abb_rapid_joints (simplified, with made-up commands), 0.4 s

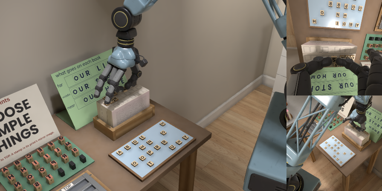R joints 31 38 26 107 -13 39 -72, 695 -80 946, 3 13 -99, 28 95 13, 10, tips 0 -18 158, 30 105 171, 0 14 160, -30 105 171. Torso joints 533. Camera 131 787 1608, 40 -73 -56, -88 -47 -2
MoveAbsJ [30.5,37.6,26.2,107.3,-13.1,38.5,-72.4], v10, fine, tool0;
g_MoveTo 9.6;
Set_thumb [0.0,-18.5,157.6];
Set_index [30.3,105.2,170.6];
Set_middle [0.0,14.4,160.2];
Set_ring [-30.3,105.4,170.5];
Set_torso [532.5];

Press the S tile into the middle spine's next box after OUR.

MoveAbsJ [30.9,39.1,25.9,105.7,-13.4,38.2,-73.1], v50, fine, tool0;
g_MoveTo 0.0;
Set_thumb [0.0,-16.0,156.4];
Set_index [30.3,104.9,170.8];
Set_middle [0.0,11.0,158.2];
Set_ring [-30.3,105.1,170.7];
